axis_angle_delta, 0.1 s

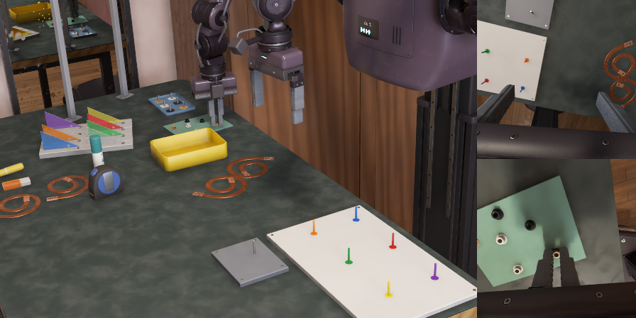R 202 -532 19, 1 0 -100, -94 34 -1, 9. L 374 -34 248, 0 0 -100, 0 -100 0, 110. Base. Camera 1212 1092 811, -50 -75 -43, -82 57 -6

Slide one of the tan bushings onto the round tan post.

right position: 0.0 0.0 0.8; gripper: 0.0
left position: 0.0 0.0 0.0; rotation: -0.68 -0.73 0.03 0.1
